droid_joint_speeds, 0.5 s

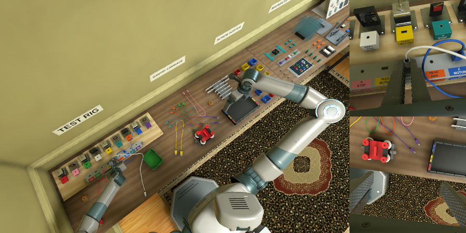R joints -5 124 16 113 124 -85 28, 439 -459 404, 0 0 -100, 0 -100 0, 128. L joints 83 59 -112 113 -153 52 -96, 678 351 56, 68 0 -74, 0 -100 0, 11. Torso joints 695. Base. Camera 245 124 1353, 32 -24 -92, -59 -81 0

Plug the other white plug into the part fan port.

[0.00, 0.00, 0.00, 0.00, 0.00, 0.00, 0.00, 0.00, 0.01, 0.01, 0.00, 0.02, 0.02, 0.01, 0.00, 0.82, 0.000, 0.000, 0.000, 0.000]
